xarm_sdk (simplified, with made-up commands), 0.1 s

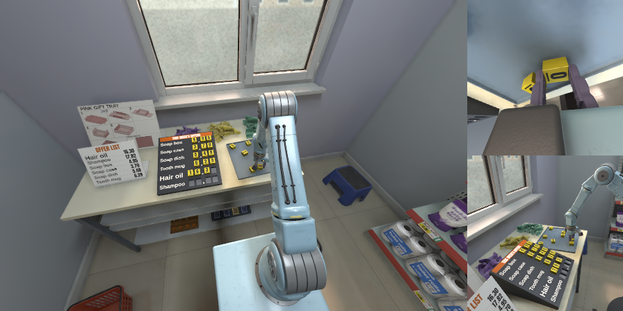R 562 -87 30, 0 0 -100, -33 -94 0, 32. Camera 18 168 732, 67 -14 -73, -21 -98 0
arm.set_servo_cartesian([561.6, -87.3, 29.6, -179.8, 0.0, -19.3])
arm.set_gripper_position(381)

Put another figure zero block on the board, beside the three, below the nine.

arm.set_servo_cartesian([561.5, -87.2, 42.6, -179.8, -0.5, -17.3])
arm.set_gripper_position(17)
